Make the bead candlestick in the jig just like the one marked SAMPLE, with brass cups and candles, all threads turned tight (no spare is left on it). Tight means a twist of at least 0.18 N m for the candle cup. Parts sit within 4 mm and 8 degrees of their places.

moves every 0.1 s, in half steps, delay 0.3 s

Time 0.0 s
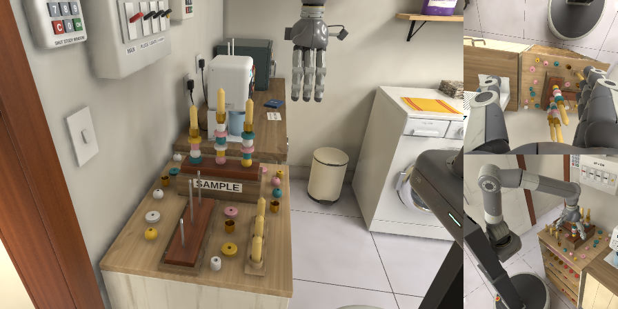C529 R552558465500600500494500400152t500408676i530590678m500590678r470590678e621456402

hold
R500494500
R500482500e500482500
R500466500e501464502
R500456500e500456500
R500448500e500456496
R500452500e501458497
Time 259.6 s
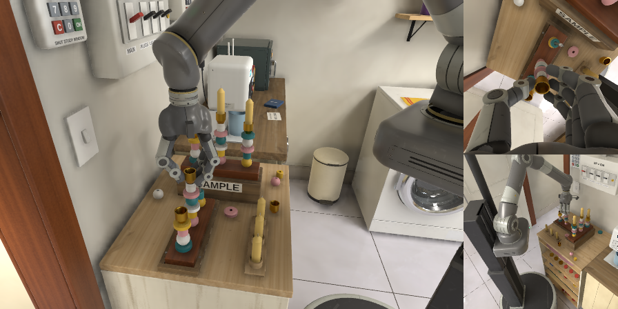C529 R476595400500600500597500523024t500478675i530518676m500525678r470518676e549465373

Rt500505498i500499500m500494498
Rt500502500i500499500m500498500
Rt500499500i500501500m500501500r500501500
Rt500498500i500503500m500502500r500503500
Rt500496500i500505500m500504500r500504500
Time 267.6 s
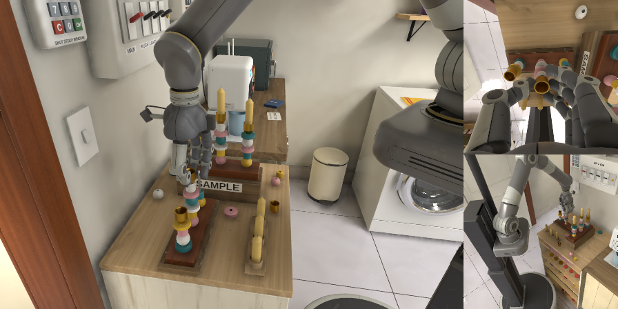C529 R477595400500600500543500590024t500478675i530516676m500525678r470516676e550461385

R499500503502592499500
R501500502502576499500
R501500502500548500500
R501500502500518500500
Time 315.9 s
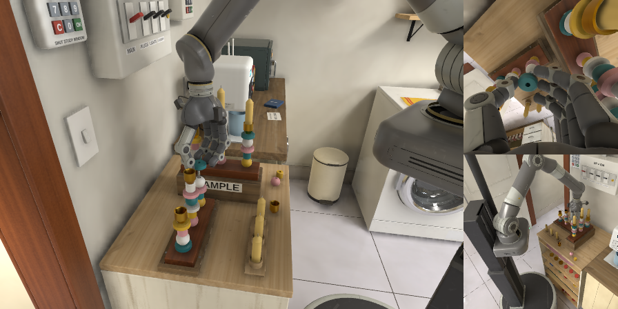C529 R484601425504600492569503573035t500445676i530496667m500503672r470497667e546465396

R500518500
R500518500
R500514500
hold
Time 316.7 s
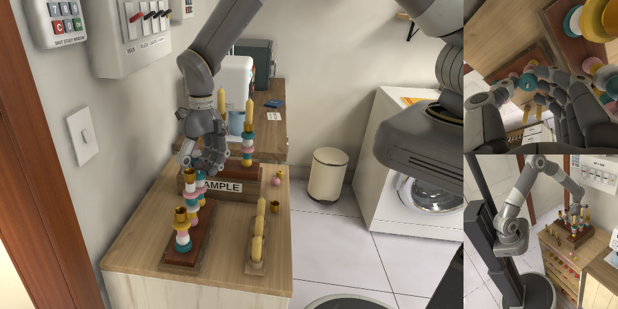C529 R484607425504600492569503573035t500445676i530496667m500503672r470497667e543468397

Rt500492500m500503502
Rm500505503
hold
Rt500492499
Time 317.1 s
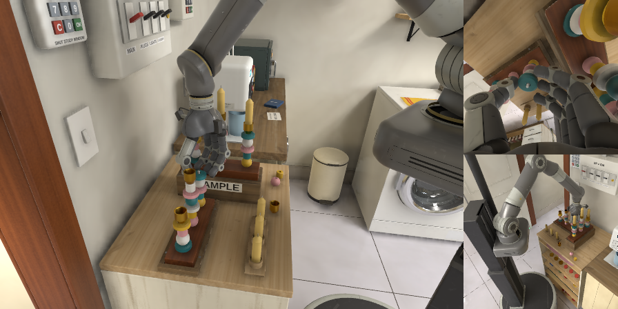C529 R484607425504600492569503573035t500445676i530496667m500503672r470497667e543468397

Rt500493499m500501501
Rm500499501
hold
Rm500499501
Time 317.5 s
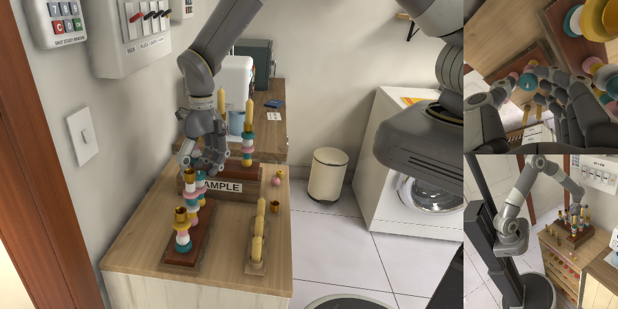C529 R484607425504600492569503573050t500435676i530496667m500508675r470497667e543468397

Rt500498501m500501501
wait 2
R500488500t500516500i500533511m500522502r500533511
R500474500t500519500
R502462499500502500500
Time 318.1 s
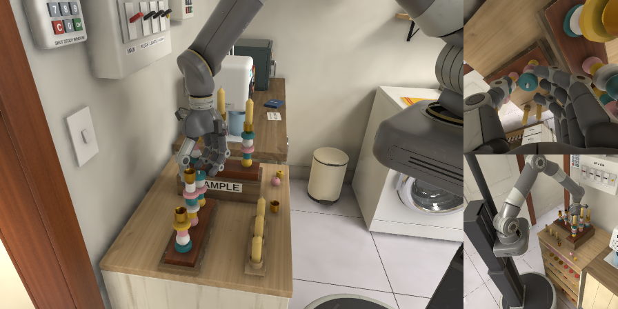C529 R484607425504600492569503573054t500430676i530496667m500508676r470497667e543468397

R501454497500504500500t500512500r500512502
R500456491503514501500t500512500
R504466482505530502500t500512500
R513478470507548501500t500512500
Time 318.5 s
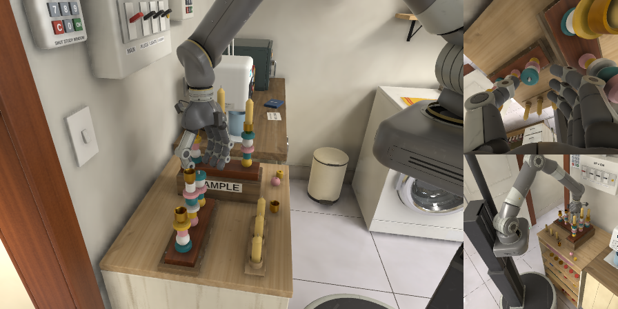C529 R484599424503600492570503572058t500448676i530528678m500529678r470528678e547464396

R525488466510562502500t500512500
R550502471512564501500t500501500m500499500r500499500
R574514474510560502500t500503499i500498499m500498499r500498499e533482435
R592526478508550502500t500506500i500501500m500501500r500501500e534482445
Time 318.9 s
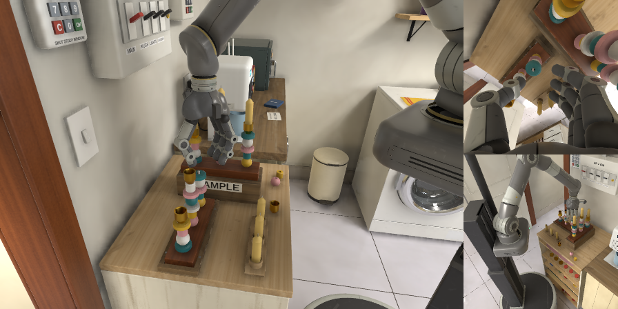C529 R487594419500600497590501543046t500461676i530529678m500529678r470530678e552459386

R599534481507536501500t500505499i500499500m500499500r500499500e531482465
R599544490504524500500t500507499i500498500m500498500r500498500e521486489
R597552503503512501500t500501500i500501500m500501500r500501500e508490514
R591558522500500500500t500502500m500501500r500501500e488498541
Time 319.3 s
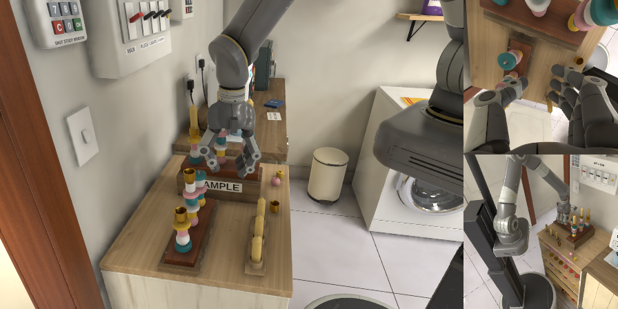C529 R506599414499600504600501506040t500466676i530529678m500529678r470529678e559455375

R582562538496490497500e469514555
R563566541494480497500e456528562
R548568535492472498500e451536569
R531554524495478498500e462532561
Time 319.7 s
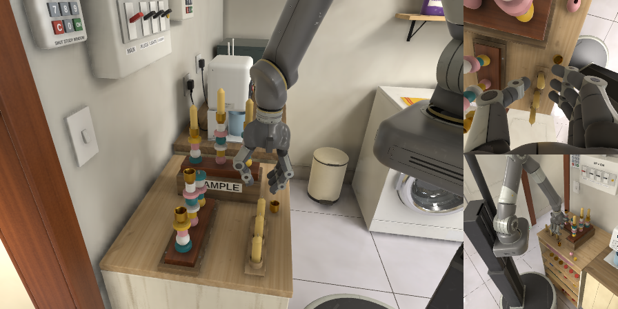C529 R526612418499600504600501504038t500468675i530529678m500529678r470529678e557455382

R517536514497488499500
R505520504
R500508500500498500500
R500502500
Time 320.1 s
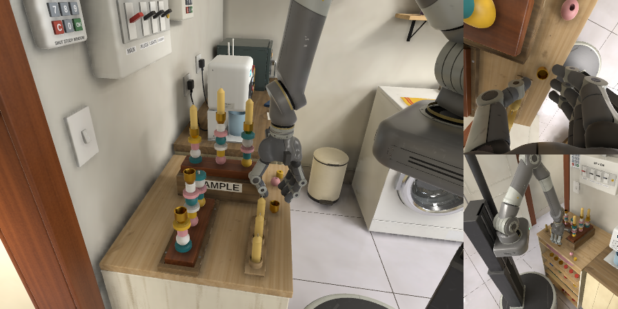C529 R534624423500600500598500519038t500468675i530530678m500529678r470529678e549461395

hold
R500500500
hold
hold
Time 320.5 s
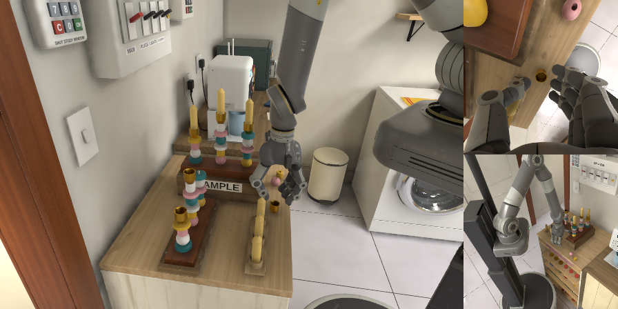C529 R534625424500600500598500520038t500468675i530530678m500529678r470529678e548462397

hold
R500508500
R500518500
R498530501
R500536500
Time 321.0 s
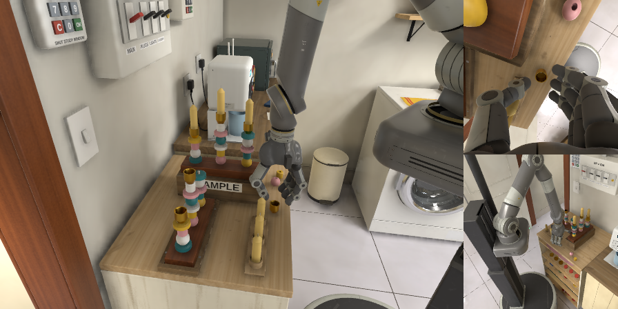C529 R534626423500600500598500520038t500468675i530530678m500529678r470529678e548463397

R500530500
R500522500
R500512500
R500506500
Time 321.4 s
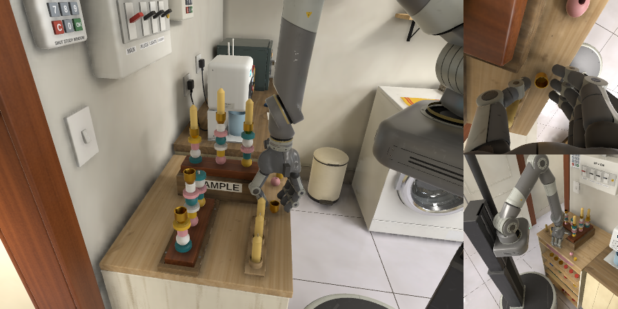C529 R533634423500600500598500520038t500468675i530530678m500529678r470529678e544468404

hold
hold
hold
Rt500507500i500495500m500495500r500495500
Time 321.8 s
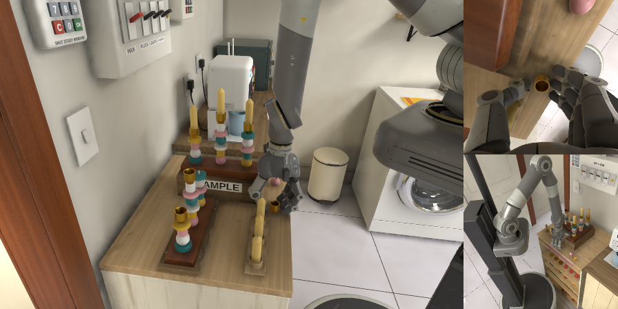C529 R533635423500600500598500520038t500468675i530530678m500529678r470529678e543469407

Rt500509500
Rt500504500i500495500
Rt500504500i500495500m500495500r500495500
Rt500503500i500495500m500495500r500495500
Rt500500501i500500499m500499500r500501500
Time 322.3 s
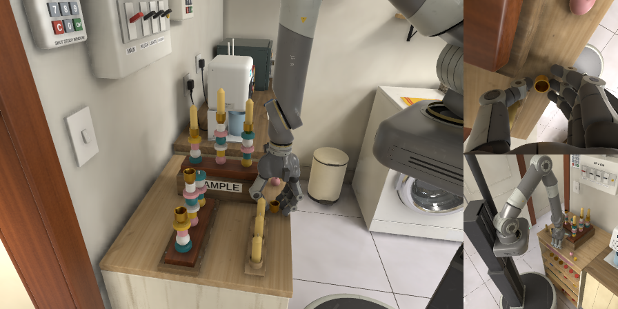C529 R533635423500600500598500520028t500475675i530525678m500525678r470525678e543469407

Rt500503499i500500499m500499499r500500499
Rt500507497i500499499m500497498r500499499
Rt500509497i500497499m500495498r500496499
hold
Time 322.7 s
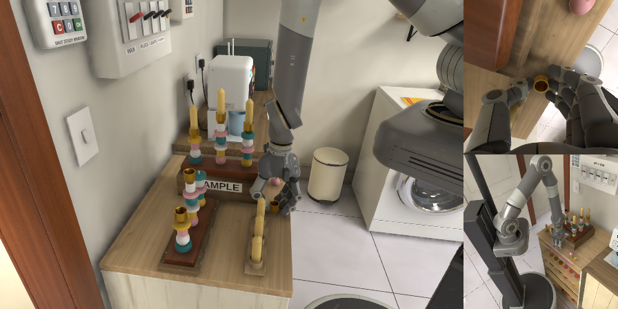C529 R533635423500600500598500520026t500475676i530523677m500524678r470523678e543469407

R500494500i500497499m500493498
R500484500i500498500m500492498r500498500
R503462496500496500500i500498500m500491498
R507434492503492501500
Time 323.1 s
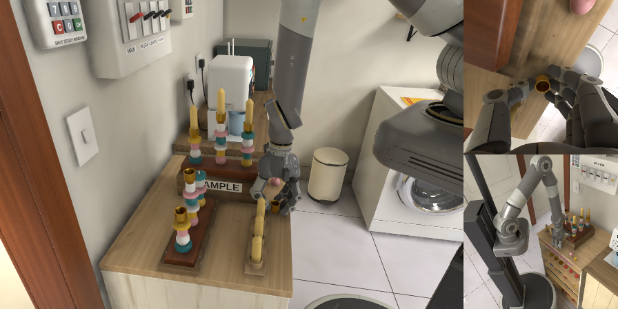C529 R533635423500600500598500520024t500479675i530520676m500526678r470520677e543469406

R504412486504480503500m500490498
R498404476505462502500i500499500
R483412473505446502500
R463426474503434501500
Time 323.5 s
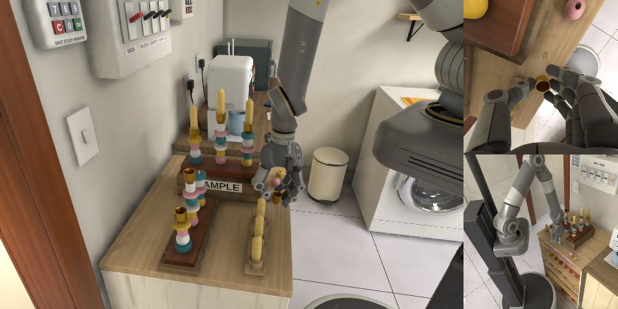C529 R534621422498600501596501528024t500479675i530518676m500526678r470518677e552458394

R444442480502426499500
R430452488501420497500
R422460494500420496500
R419468501500420496500
